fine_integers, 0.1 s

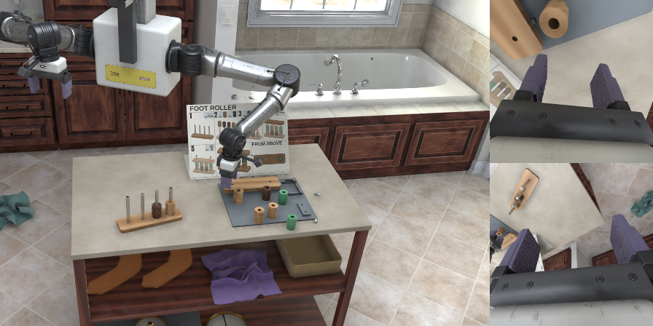R 590 -49 510, 0 0 -100, 0 -100 0, 94. L 321 472 118, 0 0 -100, 100 -8 0, 58. Base. Camera 1970 786 1281, -83 -13 -54, -21 97 9
58954,-4861,50954,-31406,3,-4,9400,32072,47167,11791,23083,21291,-72,5817,0,0,0

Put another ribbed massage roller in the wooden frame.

58973,-4867,50967,-31416,4,-5,9400,29923,50007,11156,23091,21311,-47,5817,7,-10,1
